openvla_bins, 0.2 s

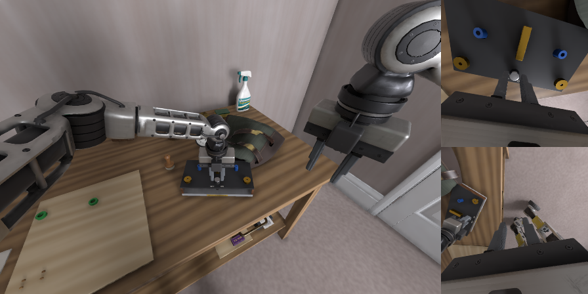R 199 44 302, 0 76 64, 71 45 -54, 34. L -12 108 566, 0 77 64, 100 1 -1, 25. Base. Head 6 40. Camera 1313, 0 -77 -64

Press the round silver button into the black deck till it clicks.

128 128 128 128 128 128 79 128 128 128 128 128 128 81 128 128 128 128 128
